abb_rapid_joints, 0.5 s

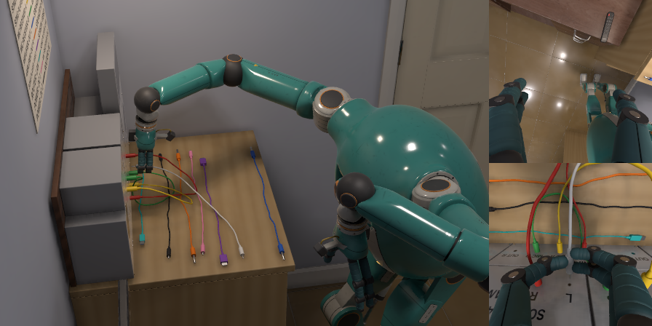R joints 98 83 -67 81 90 -88 -56, 583 -437 128, 12 -9 -99, 23 97 -6, 3, tips 0 -12 130, 12 8 130, -12 9 131. L joints 110 101 -53 123 -60 105 -35, 366 311 261, 0 0 -100, 0 -100 0, 126, tips 0 75 145, 12 -74 147, -12 -74 147. Torso joints 402. Base. Camera 980 1171 1305, -33 -74 -58, -91 42 -1
T_ROB_R: MoveAbsJ [98.4,83.1,-67.2,80.8,89.8,-88.0,-55.5], vmax, fine, tool0;
T_ROB_R: g_MoveTo 2.8;
T_ROB_R: Set_thumb [0.0,-11.6,129.8];
T_ROB_R: Set_index [11.5,7.7,130.3];
T_ROB_R: Set_middle [-11.5,8.8,131.3];
T_ROB_L: MoveAbsJ [110.3,100.7,-53.5,122.5,-60.5,105.3,-35.3], vmax, fine, tool0;
T_ROB_L: g_MoveTo 126.1;
T_ROB_L: Set_thumb [0.0,75.1,145.4];
T_ROB_L: Set_index [11.5,-74.0,146.6];
T_ROB_L: Set_middle [-11.5,-74.0,146.6];
Set_torso [401.7];
Set_base [0.0,0.0,0.0];

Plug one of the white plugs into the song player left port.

T_ROB_R: MoveAbsJ [98.3,83.3,-67.3,81.5,89.3,-87.6,-55.2], vmax, fine, tool0;
T_ROB_R: g_MoveTo 0.0;
T_ROB_R: Set_thumb [0.0,6.4,116.8];
T_ROB_R: Set_index [11.5,-6.3,121.3];
T_ROB_R: Set_middle [-11.5,-8.2,121.3];
Set_base [0.1,0.0,0.0];
